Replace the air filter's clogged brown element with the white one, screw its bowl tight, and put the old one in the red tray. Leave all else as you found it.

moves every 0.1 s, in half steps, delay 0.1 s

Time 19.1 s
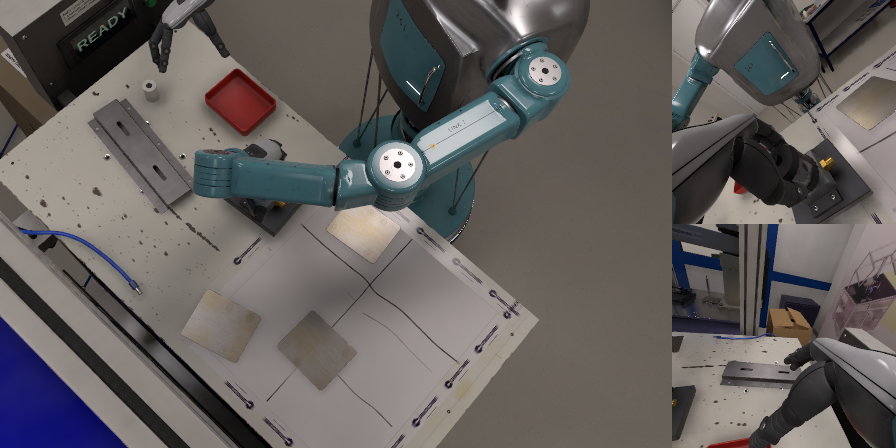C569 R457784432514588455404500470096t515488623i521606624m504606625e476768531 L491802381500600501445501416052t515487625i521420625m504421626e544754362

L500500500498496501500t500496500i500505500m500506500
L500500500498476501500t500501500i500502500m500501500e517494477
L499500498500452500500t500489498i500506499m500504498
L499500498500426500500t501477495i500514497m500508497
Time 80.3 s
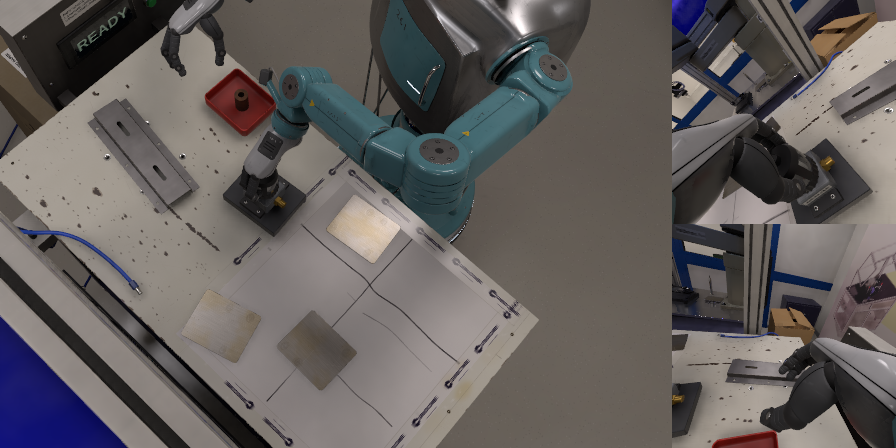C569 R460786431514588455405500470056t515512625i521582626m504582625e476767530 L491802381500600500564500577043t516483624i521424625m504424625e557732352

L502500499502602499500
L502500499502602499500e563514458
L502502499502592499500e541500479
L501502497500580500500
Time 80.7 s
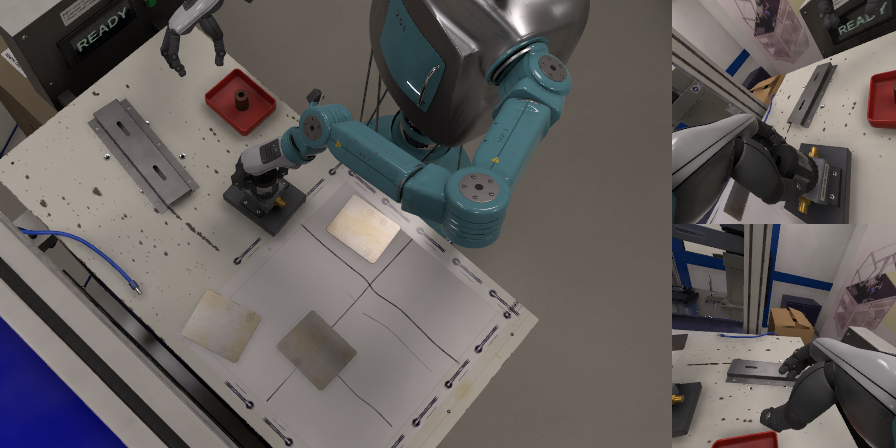C569 R460786431514588455405500470056t515512625i521582626m504582625e476767530 L491802382501600499599499511043t516482624i521424625m504424625e571734341

L499500498502572499500
L499500498503570501500
L499500498503570501500e498558488
L499500498500570500500
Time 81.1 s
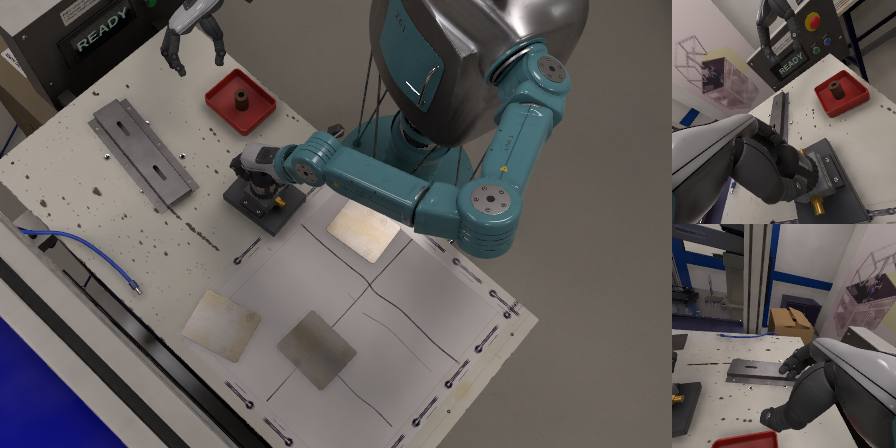C569 R460786431514588455405500470056t515512625i521582626m504582625e475768530 L491802382500600500590500456043t516482624i521424625m504424625e575737339

L499502498499580498500
L499502498499594498500
L499502498500602500500t500469491
L499502498500604500500e421520552
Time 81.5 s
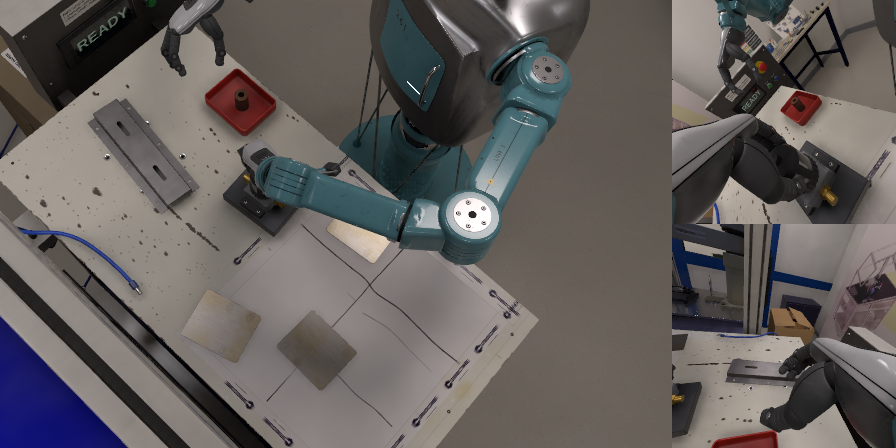C569 R460786431514588455405500470056t515512625i521582626m504582625e475767530 L491802381500600500550500414043t517482624i521424625m504424625e569749340

L499502498500604500500
L497502499499602498500
L497500499497586499500
L498500501497566499500
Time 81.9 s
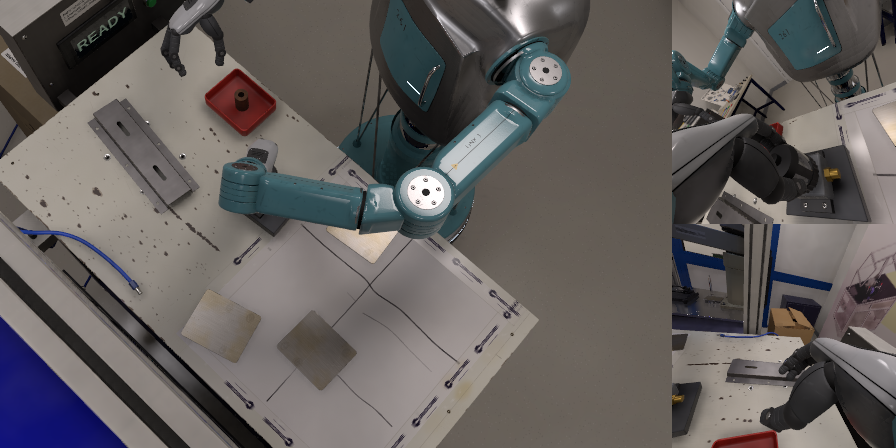C569 R460786431514588455405500470056t515512625i521582626m504582625e475767530 L491802381499600501477501403043t517482624i521424625m504424625e552753353

L500500500497538499500
hold
Lt499469491
hold
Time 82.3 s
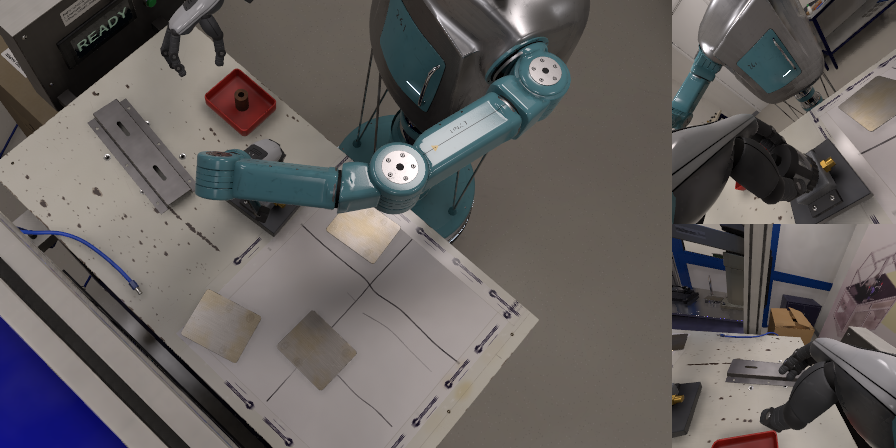C569 R460786431514588455405500470056t515512625i521582626m504582625e475767530 L491802381500600501448501414043t517482624i521424625m504424625e545753361

hold
hold
Lt499482496i500512498m500507498
L498500501t500498500i500501500m500501500
Lt500501500i500499500m500499500
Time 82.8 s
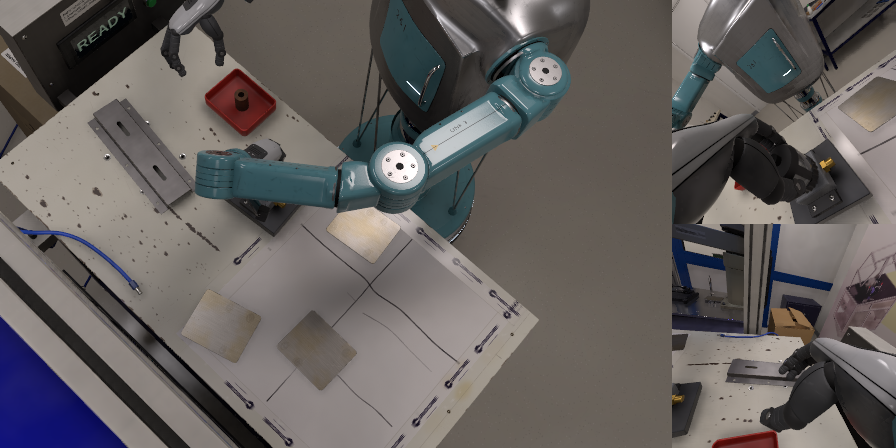C569 R460786431514588455405500470056t515512625i521582626m504582625e475767530 L491802381500600500449500414044t516483624i521424625m504424625e544753361

L498500501500498500500t500501500i500498500m500498500
L500502500500478500500t500501500i500498500m500498500e516494479
L500502500500454500500t500502500i500498500m500498500
L501500497500428500500t499508500i499492500m500493500
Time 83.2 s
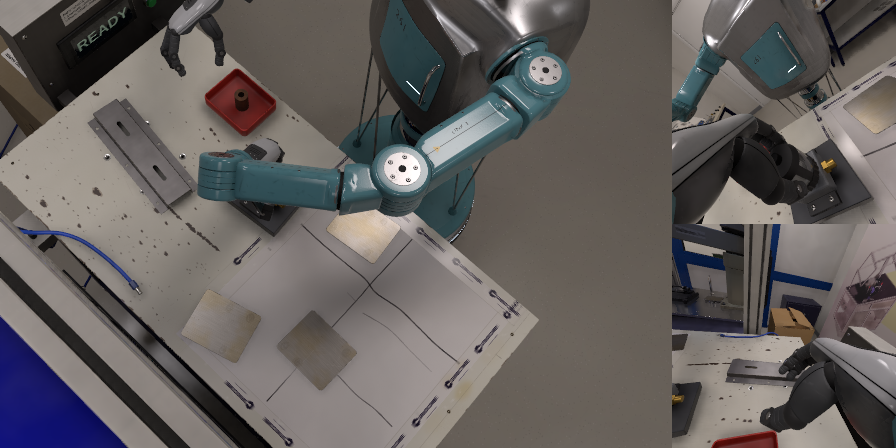C569 R460786431514588455405500470056t515512625i521582626m504582625e476767530 L491802381500600500463500407049t516485624i522421625m504421625e548752357

L500500500501408502500t499507500m500494500e580496422
L500500500501398502500t499504500i500496500
L502498499503396501500
L502498499503396501500i500501500e578472450
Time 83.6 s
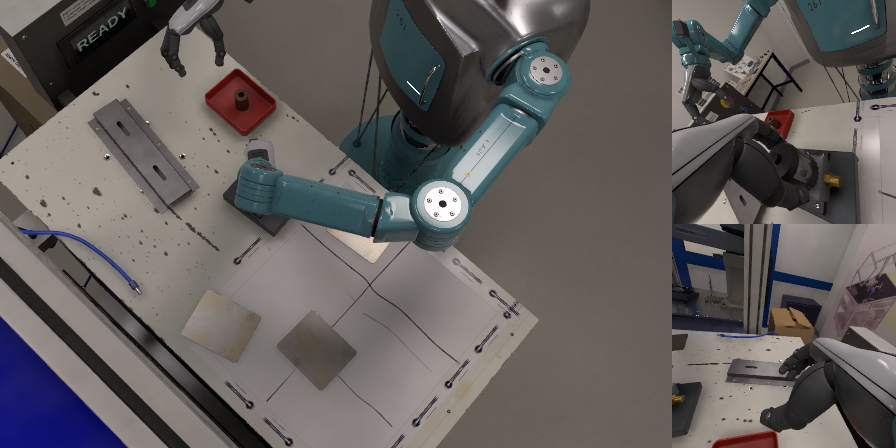C569 R460786431514588455405500470056t515512625i521582626m504582625e476767530 L491802381500600499524499403061t516491624i521414625m504416625e560752346

L501500502503400501500i500501500
L501498502503410501500e542438487
L501498502501422502500
L501498502501428502500
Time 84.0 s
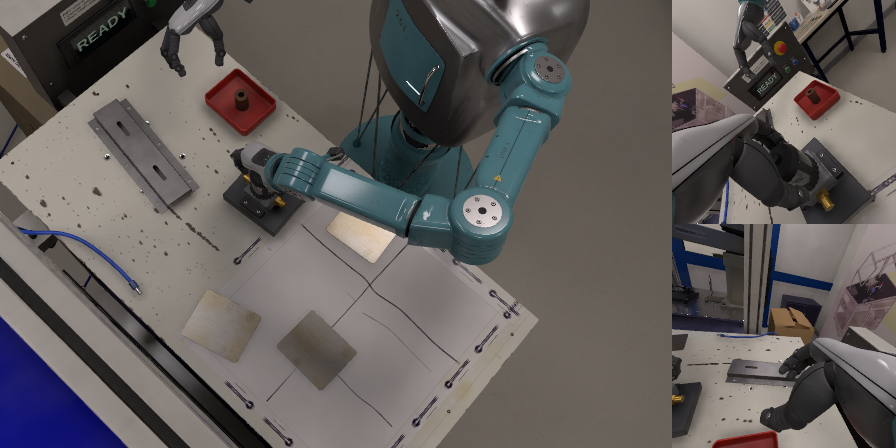C569 R460786431514588455405500470056t515512625i521582626m504582625e476767530 L491802381500600499581500441061t515491624i521415625m504415625e573743338

L501502502502430499500e503464508
L497500499502430499500e494486507
L497500499500428500500
L498498501500418500500
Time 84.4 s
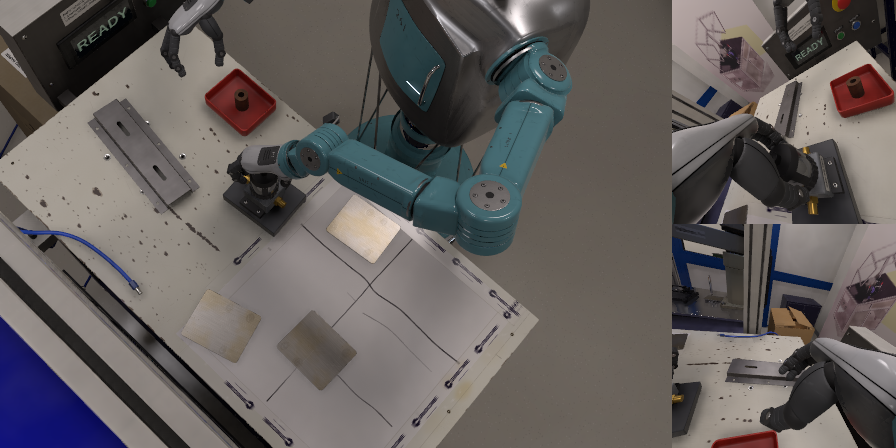C569 R460786431514588455405500470056t515512625i521582626m504582625e476767530 L491802381500600500600499495061t515491624i521415625m504415625e573734340

L498498501500406500500
L498500501500398500500e437484544
L498500501498396501500
L499500498498396501500
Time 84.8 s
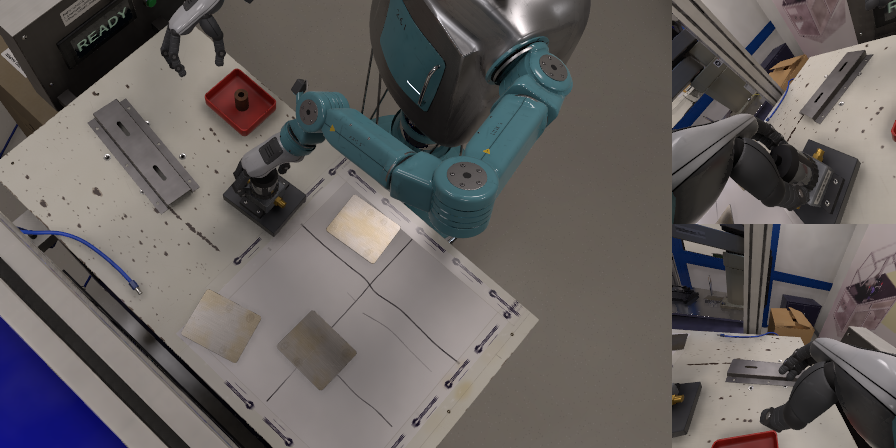C569 R460786431514588455405500470056t515512625i521582626m504582625e476767530 L491802381500600500578500562061t515491624i521415625m504415625e561732349

L500500500500396500500e430500564
L500502500499394498500
L500500500499396498500
L501500502499414498500e452518554
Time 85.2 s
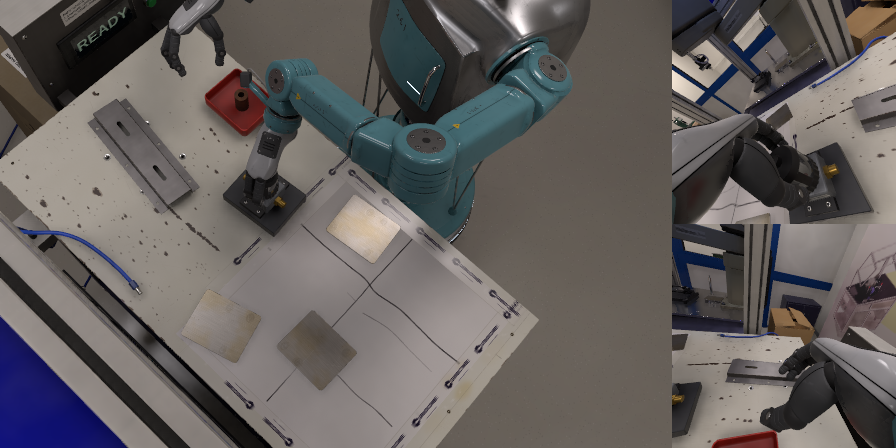C569 R460786431514588455405500470056t515512625i521582626m504582625e476767530 L490802381500600500523500597061t515491624i521415625m504415625e551732358

L503502501499436498500
L503500501499464498500
L500500500500486500500
hold
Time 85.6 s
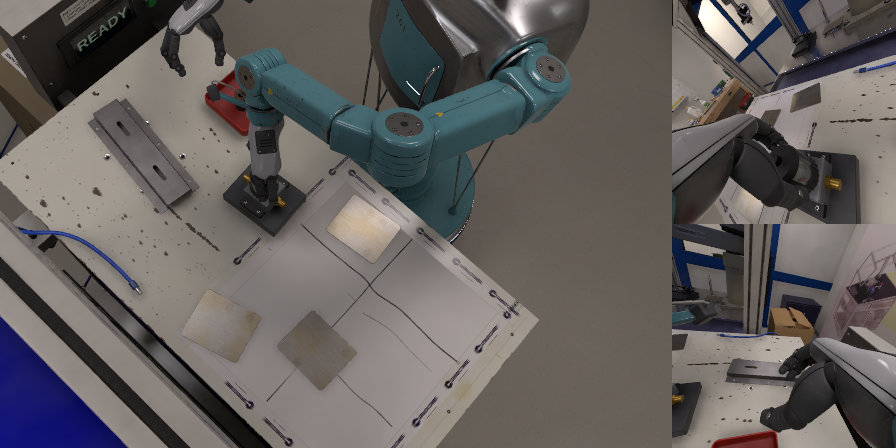C569 R460786431514588455405500470056t515512625i521582626m504582625e475767530 L491802381500600500483500598061t515491624i521415625m504415625e544736366

hold
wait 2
Lt500495500i500505500m500505500
hold
Li500505500m500505500
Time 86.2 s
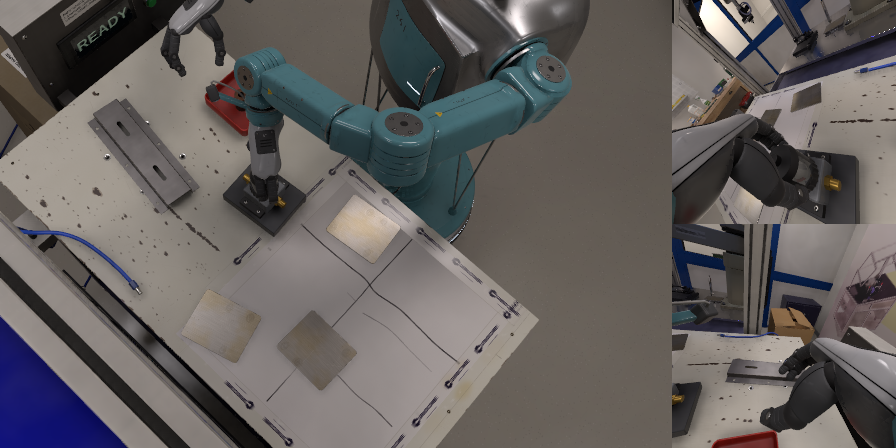C569 R460786431514588455405500470056t515512625i521582626m504582625e475767530 L491802381500600500482500598054t515488625i521419625m504419625e543736367

Lt500496500i500505500m500505500
Lt500496500i500505500m500505500
L500500500500504500500t500496500i500505500m500505500
L500500500500522500500t499500500i500501500m500501500
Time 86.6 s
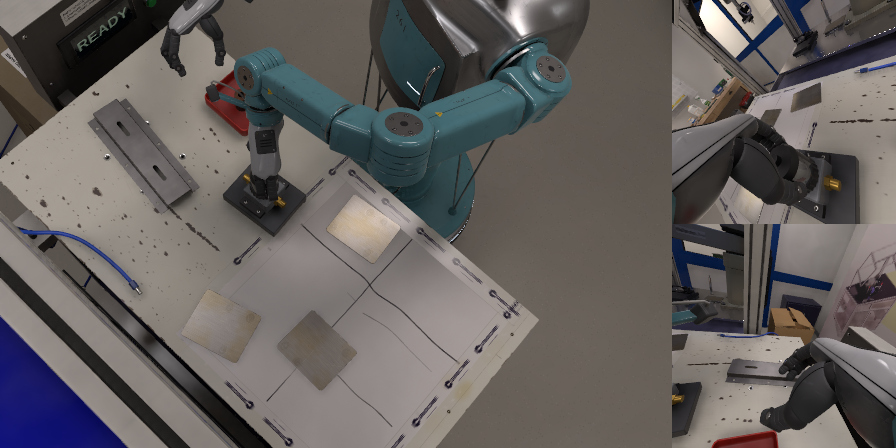C569 R460786431514588455405500470056t515512625i521582626m504582625e475767530 L491802381500600500483500598047t516485625i521423625m504423626e544736366

L501500502500546500500t500489499i500507499m500503499
L501500502500572500500t501477495i499514497m501507498e533482462
L500500500500594500500t502468492i499521495m501511497
L500500500500602500500e561482439
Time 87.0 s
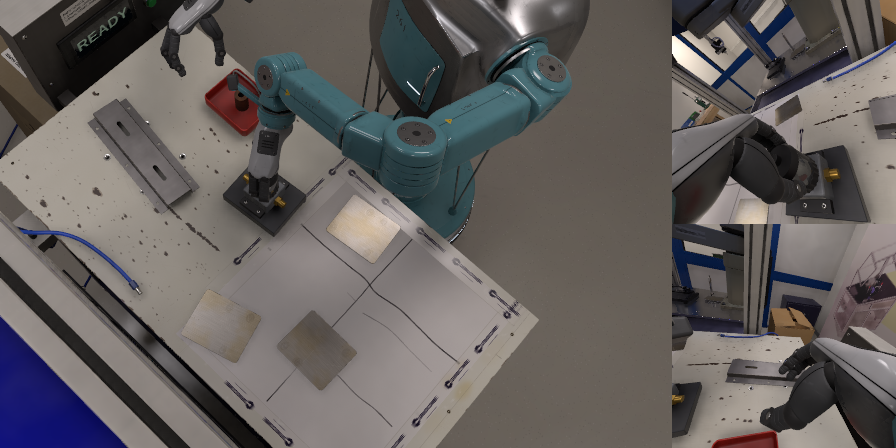C569 R460786431514588455405500470056t515512625i521582626m504582625e475767530 L491802381500600500523500597044t516483624i521424625m504424625e548734362

L500500500500604500500t502468492i500522495m500512497
L500500500502604499500t502468491e573498437
L502500499502604499500
L502500499500604500500
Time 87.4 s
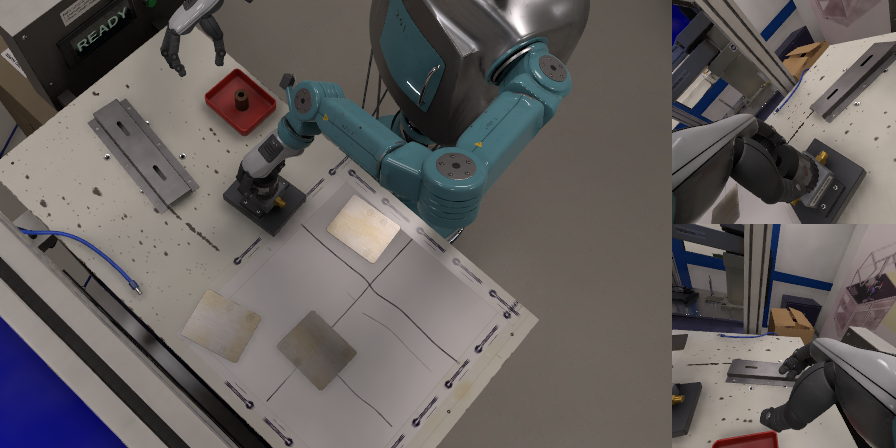C569 R460786431514588455405500470056t515512625i521582626m504582625e475767530 L491802381500600500584500554043t515483625i522425625m504425625e561732349

L502502499500602500500e560512461
L502502499502590499500
L502502499502578499500e525504487
L499500498502572499500
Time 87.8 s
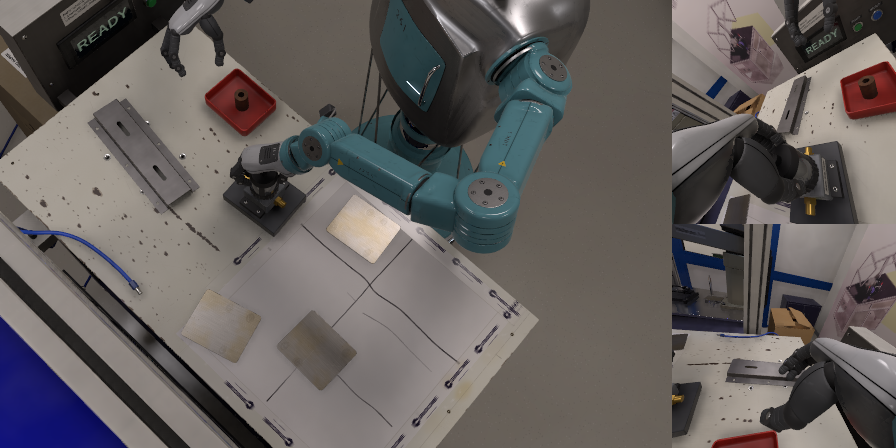C569 R460786431514588455405500470056t515512625i521582626m504582625e476767530 L491802382500600499599500486043t515483624i522424625m503425625e573734340

L499500498500570500500e502542489
L499500498500570500500
L499500498500572500500
L499502498499584498500
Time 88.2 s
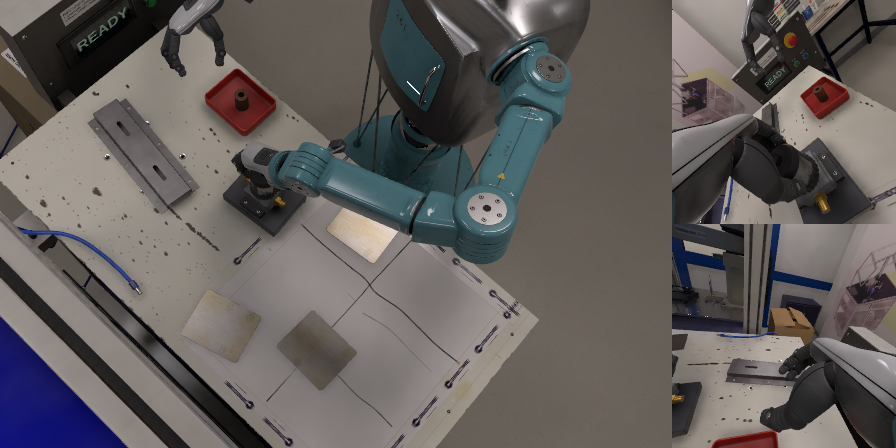C569 R460786431514588455405500470056t515512625i521582626m504582625e476767530 L491802381500600500579500439043t516483624i522424625m503425625e575741338

L499502498499596498500
L499502498500602500500
L499502498500604500500
L499502498499606498500e409508572
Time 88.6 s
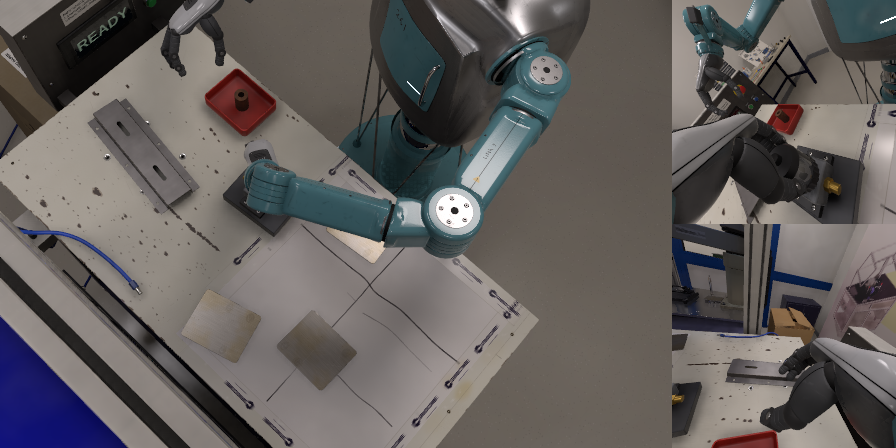C569 R460786431514588455405500470056t515512625i521582626m504582625e476767530 L491802381499600500512501401043t516482624i522424625m503425625e560753346

L499502498499602498500
L500500500497584499500
L500500500497562499500
L500500500497536499500
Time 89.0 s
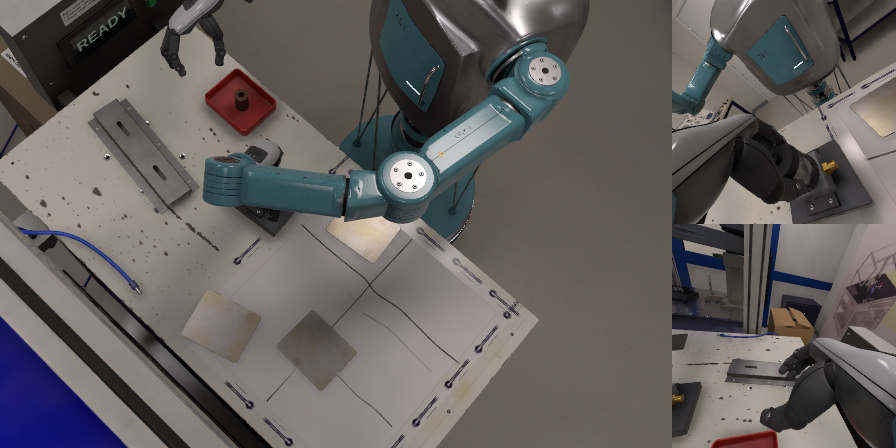C569 R460786431514588455405500470056t515512625i521582626m504582625e475767530 L491802381499600501456501410043t516482624i522424625m503425625e548753357

hold
hold
hold
Lt501484497i499512498m501506499
Lt501500500i500501500m500501500
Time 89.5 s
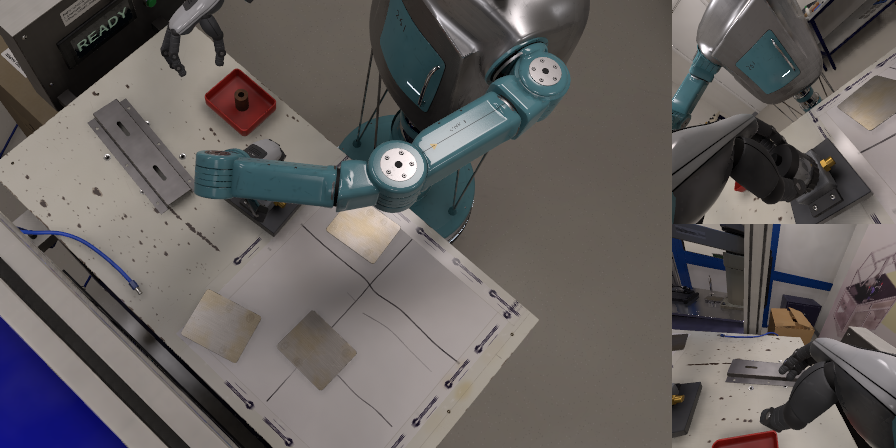C569 R460786431514588455405500470056t515512625i521582626m504582625e475767530 L491802381500600501447500415043t516483624i522424625m503425625e544753362

Lt500501500i500499500m500499500
L499500498500498500500t500501500i500498500m500498500
L499502498500478500500t500501500i500498500m500498500
L500502500500454500500t500502500i500498500m500497500e539496456
L502500499500426500500t500508500i500492500m500492500
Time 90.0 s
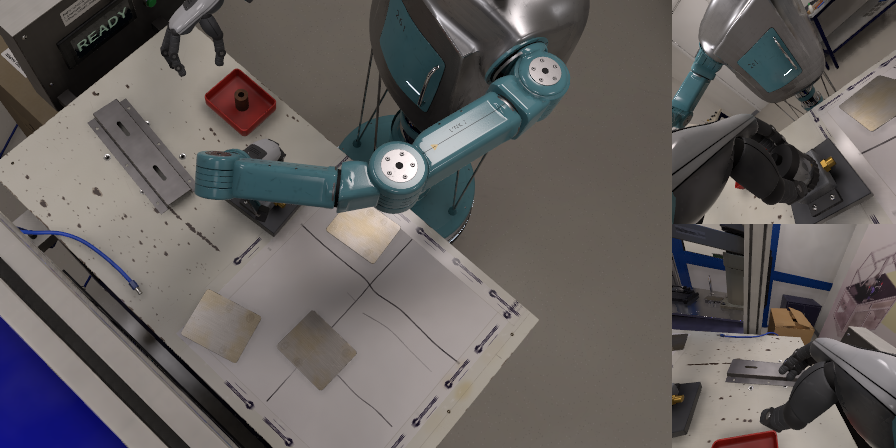C569 R460786431514588455405500470056t515512625i521582626m504582625e475767530 L491802381500600500453500412048t516485625i522421626m503423626e545753360

L502500499500406500500t499507500i499493500m500493500
L502500499500398500500t499504500i499497500e588490425
L500498500501396502500m501499500
L501498502501396502500t500499500
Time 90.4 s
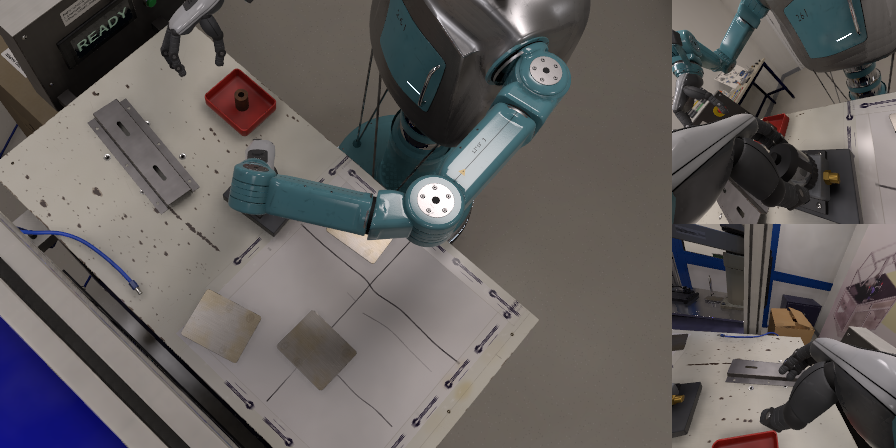C569 R460786431514588455405500470056t515512625i521582626m504582625e476767530 L491803381500600499513499401062t516492625i522415626m503416626e560752346

L501498502503400501500t500499500e564460466
L499498503503410501500e545442484
L499500503503422501500
L501498502501428502500e515438507
